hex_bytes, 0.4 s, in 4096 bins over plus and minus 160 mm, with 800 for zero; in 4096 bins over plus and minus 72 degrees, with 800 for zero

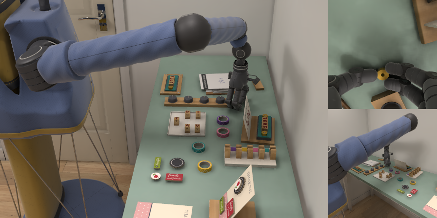R 287 982 1565, 0 100 0, -57 0 -82, 12, tips 0 -20 159, 15 14 161, -15 14 160. Base. Camera 985, -2 53 85, 100 4 0

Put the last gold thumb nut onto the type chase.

7FA7FB7DB800800800F1F8008207F28007F77F380081F7F9800800800
